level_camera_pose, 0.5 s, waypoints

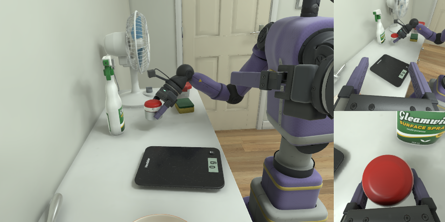R -64 332 745, -67 66 -35, -47 0 88, 61. L 128 99 322, -47 16 87, 88 18 44, 68. Camera 1263, -2 41 91, 100 5 0
R484583436433566465453500588061 L532525331453516587588518544068

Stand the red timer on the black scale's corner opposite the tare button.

R484583387447566446429500570051
